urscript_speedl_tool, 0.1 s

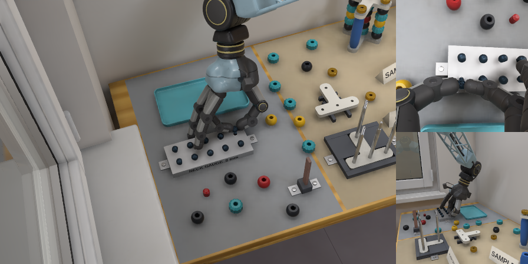R 15 907 723, 1 89 -45, -96 -12 -25, 7, tips 0 -17 158, 30 94 176, 0 13 161, -30 95 176. Base. Camera 1715, -6 78 62, 100 8 0

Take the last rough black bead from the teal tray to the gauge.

speedl(in_tool([0.000, 0.000, 0.000, 0.00, 0.00, 0.00]), a=5)
rq_move(245)
set_thumb([0.000, -0.020, 0.011])
set_index([0.000, 0.000, 0.000])
set_middle([0.000, 0.040, 0.010])
set_ring([0.000, 0.000, 0.000])
set_base([0.000, 0.000, 0.00])
